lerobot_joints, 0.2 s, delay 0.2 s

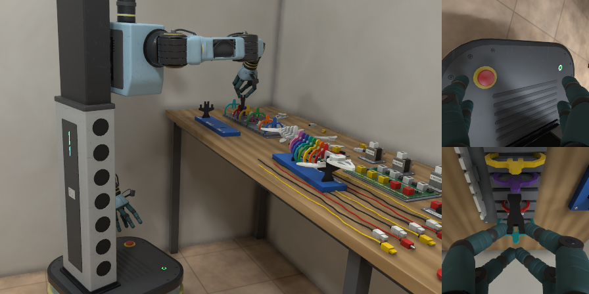R joints 93 15 -97 55 -70 64 56, 628 -14 883, 15 41 -90, -94 34 0, 17, tips 18 -16 130, 19 17 131, -19 5 130, -19 -6 130. L joints -15 16 -45 46 -60 12 -161, 126 108 345, 19 -50 -85, -5 -87 50, 112, tips 19 66 131, 19 -66 131, -19 -66 131, -19 66 131. Torso joints 597. Base. Camera -768 -1312 1173, 68 68 -27, 72 -69 5
{"right_j1.pos": 92.9, "right_j2.pos": 14.9, "right_j3.pos": -96.6, "right_j4.pos": 55.3, "right_j5.pos": -70.4, "right_j6.pos": 64.2, "right_j7.pos": 56.4, "right_grip.pos": 15, "right_thumb_x.pos": 18.5, "right_thumb_y.pos": -15.7, "right_thumb_z.pos": 130.2, "right_index_x.pos": 18.6, "right_index_y.pos": 17.2, "right_index_z.pos": 130.7, "right_middle_x.pos": -18.6, "right_middle_y.pos": 5.5, "right_middle_z.pos": 129.9, "right_ring_x.pos": -18.6, "right_ring_y.pos": -5.6, "right_ring_z.pos": 129.9, "left_j1.pos": -15.4, "left_j2.pos": 15.6, "left_j3.pos": -45.3, "left_j4.pos": 45.8, "left_j5.pos": -59.7, "left_j6.pos": 12.4, "left_j7.pos": -160.8, "left_grip.pos": 100, "left_thumb_x.pos": 18.6, "left_thumb_y.pos": 66.1, "left_thumb_z.pos": 131.0, "left_index_x.pos": 18.6, "left_index_y.pos": -66.1, "left_index_z.pos": 131.0, "left_middle_x.pos": -18.6, "left_middle_y.pos": -66.1, "left_middle_z.pos": 131.0, "left_ring_x.pos": -18.6, "left_ring_y.pos": 66.1, "left_ring_z.pos": 131.0, "t1.pos": 596.8, "forward.pos": 0.0, "left.pos": 0.0, "turn_left.pos": 0.0}

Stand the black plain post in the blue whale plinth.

{"right_j1.pos": 99.7, "right_j2.pos": 33.3, "right_j3.pos": -97.3, "right_j4.pos": 83.4, "right_j5.pos": -70.6, "right_j6.pos": 59.4, "right_j7.pos": 66.2, "right_grip.pos": 2, "right_thumb_x.pos": 18.5, "right_thumb_y.pos": -6.8, "right_thumb_z.pos": 126.8, "right_index_x.pos": 18.6, "right_index_y.pos": 1.3, "right_index_z.pos": 124.9, "right_middle_x.pos": -18.6, "right_middle_y.pos": -8.4, "right_middle_z.pos": 122.8, "right_ring_x.pos": -18.6, "right_ring_y.pos": 8.3, "right_ring_z.pos": 122.8, "left_j1.pos": -15.3, "left_j2.pos": 14.8, "left_j3.pos": -44.4, "left_j4.pos": 44.7, "left_j5.pos": -59.5, "left_j6.pos": 13.0, "left_j7.pos": -162.0, "left_grip.pos": 100, "left_thumb_x.pos": 18.6, "left_thumb_y.pos": 66.1, "left_thumb_z.pos": 131.0, "left_index_x.pos": 18.6, "left_index_y.pos": -66.1, "left_index_z.pos": 131.0, "left_middle_x.pos": -18.6, "left_middle_y.pos": -66.1, "left_middle_z.pos": 131.0, "left_ring_x.pos": -18.6, "left_ring_y.pos": 66.1, "left_ring_z.pos": 131.0, "t1.pos": 598.5, "forward.pos": -0.1, "left.pos": 0.0, "turn_left.pos": 0.0}
